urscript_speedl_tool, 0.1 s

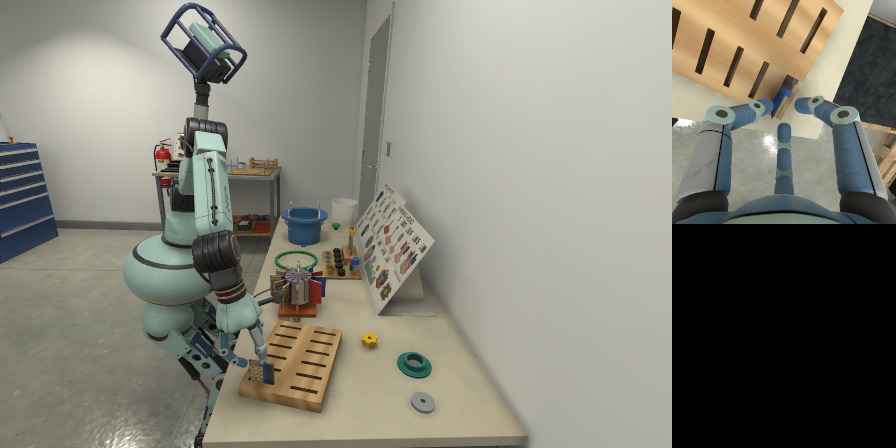R -155 512 573, 26 96 -5, -20 1 -98, 30, tips 0 -23 147, 20 11 147, -19 12 146. Base. Camera 612, 2 33 95, 100 -5 0

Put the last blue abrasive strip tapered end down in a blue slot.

speedl(in_tool([-0.008, 0.001, 0.029, 0.00, 0.00, 0.00]), a=5)
rq_move(202)
set_thumb([0.000, 0.000, 0.000])
set_index([0.000, 0.000, 0.000])
set_middle([0.000, 0.000, 0.000])
set_base([0.000, 0.000, 0.00])
